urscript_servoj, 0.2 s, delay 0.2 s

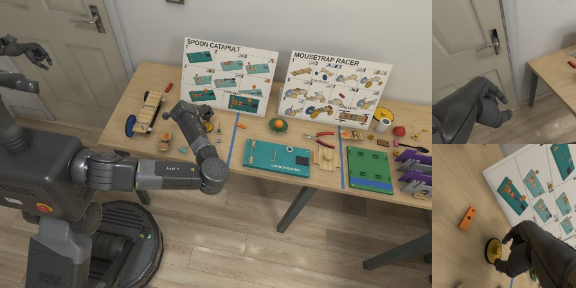R joints 51 73 -52 116 34 -75 36, 482 -433 31, -1 -44 -90, 100 -1 0, 21, tips 15 22 124, 15 72 125, 7 44 74, -10 40 66, -21 39 59. L joints 127 71 -110 107 96 -53 45, 517 276 208, 0 -41 -91, -100 0 0, 5, tips 15 -32 125, 16 -61 126, 6 -43 74, -10 -40 66, -22 -39 59. Torso joints 216. Base. Camera -276 -606 1023, 55 9 -83, 19 -98 2
servoj([0.8846, 1.2805, -0.9000, 2.0227, 0.5984, -1.3141, 0.6262]) # right
rq_move(199) # right
set_thumb([0.015, 0.022, 0.124]) # right
set_index([0.015, 0.072, 0.125]) # right
set_middle([0.007, 0.044, 0.074]) # right
set_ring([-0.010, 0.040, 0.066]) # right
set_little([-0.021, 0.039, 0.059]) # right
servoj([2.2132, 1.2403, -1.9148, 1.8716, 1.6790, -0.9217, 0.7807]) # left
rq_move(241) # left
set_thumb([0.015, -0.032, 0.125]) # left
set_index([0.016, -0.061, 0.126]) # left
set_middle([0.006, -0.043, 0.074]) # left
set_ring([-0.010, -0.040, 0.066]) # left
set_little([-0.022, -0.039, 0.059]) # left
set_torso([0.216])
set_base([0.000, 0.000, 0.0000])

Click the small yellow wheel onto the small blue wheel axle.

servoj([0.8650, 1.2759, -0.9076, 2.0152, 0.5762, -1.2954, 0.6405]) # right
rq_move(200) # right
set_thumb([0.015, 0.023, 0.124]) # right
set_index([0.015, 0.071, 0.125]) # right
set_little([-0.020, 0.039, 0.059]) # right
set_thumb([0.016, -0.032, 0.125]) # left
set_middle([0.006, -0.044, 0.075]) # left
set_little([-0.021, -0.039, 0.060]) # left
set_base([0.000, 0.000, -0.0002])
